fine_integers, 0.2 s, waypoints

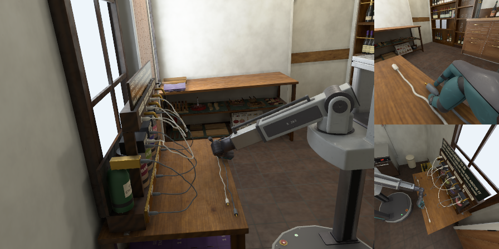R 517 -365 15, 26 -60 -76, -90 -44 4, 8, tips 15 28 121, 15 67 123, 6 37 87, -8 31 79, -18 32 71. Base. Camera 686 1162 798, 2 -94 -34, -100 1 -8
51717,-36513,1545,22383,-13707,7963,835,1474,2835,12147,1509,6669,12278,633,3671,8690,-839,3140,7850,-1821,3177,7064,0,0,0

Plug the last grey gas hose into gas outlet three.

51743,-36550,1094,22336,-13775,7951,835,1483,2829,12151,1504,6695,12277,633,3680,8707,-843,3179,7809,-1749,3221,7027,-1,-14,-1
